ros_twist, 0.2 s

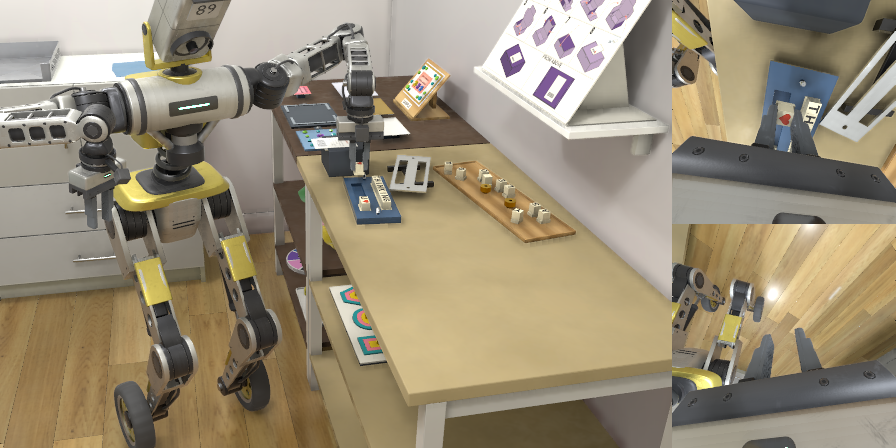R 270 -282 103, -12 -6 -99, 47 -88 0, 30. L 234 376 73, 0 0 -100, 44 90 0, 19. Base. Camera 1723 -636 792, -76 48 -44, 53 85 1

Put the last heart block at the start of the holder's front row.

right_twist: {linear: {x: 0.000, y: 0.000, z: 0.000}, angular: {x: 0.00, y: 0.00, z: 0.00}}
right_gripper: {position: 0.030}
left_twist: {linear: {x: -0.007, y: -0.013, z: -0.016}, angular: {x: -0.01, y: 0.01, z: 0.05}}
left_gripper: {position: 0.010}
cmd_vel: {linear: {x: 0.000, y: 0.000}, angular: {z: 0.00}}
